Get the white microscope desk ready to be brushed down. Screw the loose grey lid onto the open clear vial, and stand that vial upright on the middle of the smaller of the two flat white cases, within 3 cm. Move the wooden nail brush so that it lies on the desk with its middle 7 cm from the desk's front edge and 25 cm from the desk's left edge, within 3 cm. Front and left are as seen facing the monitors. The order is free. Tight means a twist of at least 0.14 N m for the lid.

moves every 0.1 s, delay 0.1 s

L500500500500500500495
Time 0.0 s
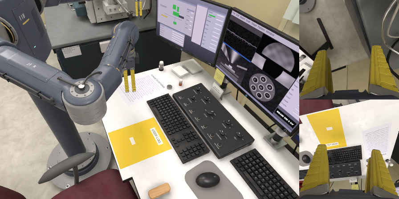C546 R473649423500600500488500599110e453594340 L477657641500600500496500600110e397610613

R501502502502498498500 L501497494500500499500
R503505506506495494494 L504491484500500498485
R505509511510492490500 L508483472500500496500
R508513516514488487489 L511477462501500495485
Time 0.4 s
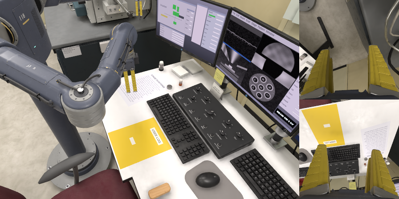C546 R474650425506600506483495598109e452596338 L478655636502600500496500600096e395610613

R509515518516486484500 L511475456500499494500
R509514518517486483496 L512475453500499493484
R508514519517486483500 L512476452500500493500
R508514520518486483495 L512478452500500493486
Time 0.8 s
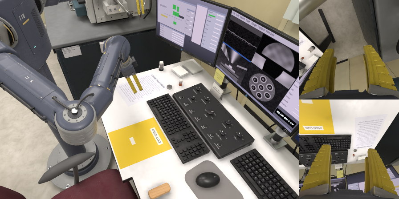C546 R478656433524592530461481590096e446607332 L483644618512599502495498600075e393607615

R508515519518486483500 L512479451499500492500
R508514519518485483495 L512482450499499491496e506503497
R509514519518485483500 L511486449500499490500e507506496
R508514519518486483495 L510489447500500490497e508508495
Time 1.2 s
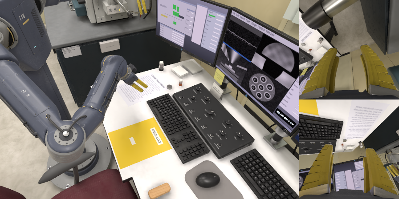C546 R482662441534574557437472573087e436622326 L488636597524597503493499600065e394607615

R507514518518486483500e481521493 L509492447500500489500
R508514518518486482495e491507495 L509497447500499488497
R507512516516487484500e500499499 L508502453500499489500
R505510513513490488500e505495502 L506506462500500490500
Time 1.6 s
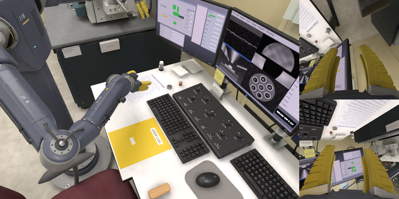C546 R485668449535549580418475551078e429630324 L491633574540592504492499600060e398611612

R504508511511492490500e513487505 L505508470500500492500
R505508511510492490495 L505510472500500492497
R507508510510492490500 L506515473501500492500
R507508509510492490500e530474522 L507519474501500492500
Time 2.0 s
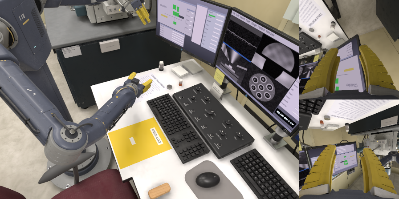C546 R487671454530530590409482537074e435624326 L494637561551586505492499600058e401617609

R505508510510491489495e520494523 L507522474500500492500
R504510512512490488500e516507527 L508530473500499490500
R505509515513489488500e514514531 L510539473501499488500
R503509512510491490500e509516526 L511546475501499487500
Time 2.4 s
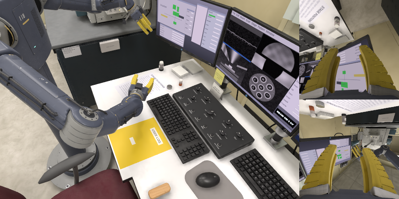C546 R489675459521510597403493521070e445618336 L497649550561579507490499600058e402628603

R502506507507494493500 L511548478501500488500
R501503503504497496500 L510550482501500489500
R500501502501499499497 L510551485501499489500
R500500500500500500497 L510551486501499489500
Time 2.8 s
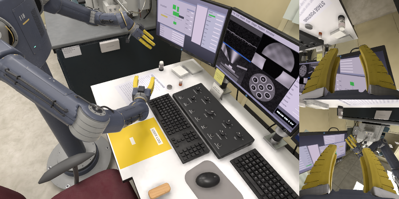C546 R490678462513500599401500513070e448623345 L502669541573568508489500599058e398647594

L510551487502499490500e485530480
L510549488502500490500
L509544489501500491500
L506535492500500493500
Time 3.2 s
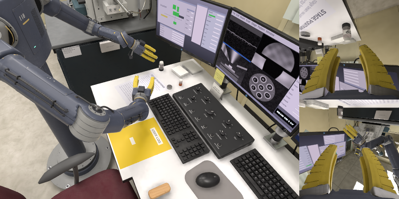C546 R490678462513500599401500513068e448624345 L506690535582556510488500599058e392660585

L504523495
L502511498501500498500
hold
L500501501
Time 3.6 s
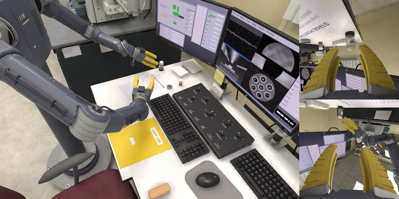C546 R490678462513500599401500513068e448624345 L508698533585552510488500599058e389666580

hold
L500501500
hold
hold
L505501501
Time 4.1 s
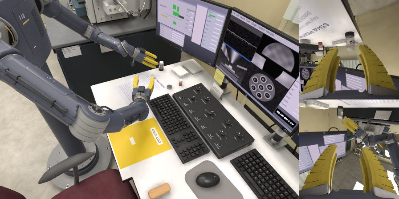C546 R490677462513500599401500513068e448624345 L508698533585552510488500599058e389666580

L511503503499500500497
L518504504e512497497
L521505505e515496496
L522505505e515496495
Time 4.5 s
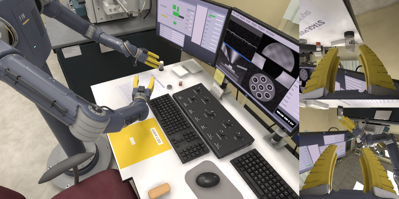C546 R490677462513500599401500513068e448624345 L513699534585552510488501599058e392665579

L520505505e514497495
L515503505500499499500e510497496
L510502503
L505502501500500500500
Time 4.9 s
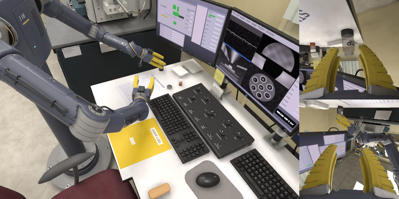C546 R490678462513500599401500513068e448624345 L521701536585551511487500599057e398664577

hold
hold
L500500500500500500460
L500500500500500500460
L500500500500500500460
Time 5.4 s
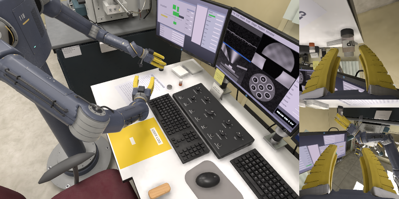C546 R490677462513500599401500513068e448624345 L522702536585551510488501599057e399664576

hold
L500500500500500500460
L500500500500500500462
hold
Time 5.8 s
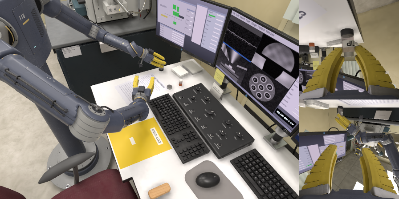C546 R490677462513500599401500513068e448624345 L522702536585551510488501599031e399664576

hold
hold
hold
L493491499
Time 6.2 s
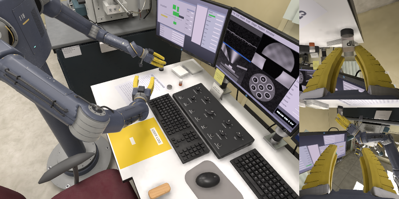C546 R490677462513500599401500513068e448624345 L522702536585551510488501599031e399664576

L485482497
L479474492
L478471487
L478470477500502500500
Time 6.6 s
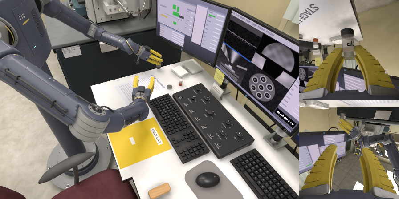C546 R490678462513500599401500513068e448624345 L515694534585551510488501599030e395663579

L479471467500504500500e500501499
L483474458500506500500
L486477452500506500500
L487480449500506500500
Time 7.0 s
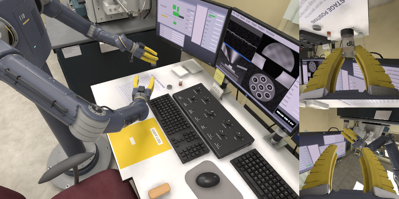C546 R490677462513500599401500513068e448624345 L506682520586552505494501600030e395664578

L488481448500506500500e514510475
L488481448500507500500e516509474
L488480448500507500500e515509471
L487481449500506500500e515510467
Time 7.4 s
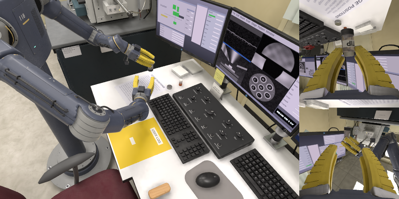C546 R490678462513500599401500513068e448624345 L501674498586552497504500600030e400669567

L488482450500506500500e515510465
L489486451500505500500e513509464
L491490454500504500500e511509464
L493494458e508509463
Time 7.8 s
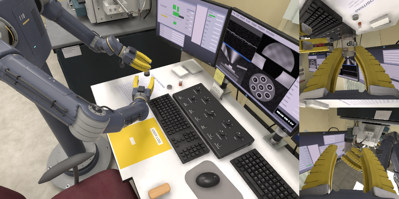C546 R490677462513500599401500513068e448624345 L496667477585552490511500599030e406673552

L494498462e506508465
L496500470
L497501480
L498501489499501500500
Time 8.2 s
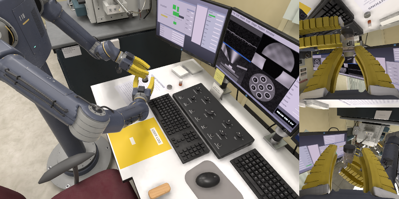C546 R490678462513500599401500513068e448624345 L493666462585552489512500599030e409677538

L499500496
L500500499
hold
hold
hold
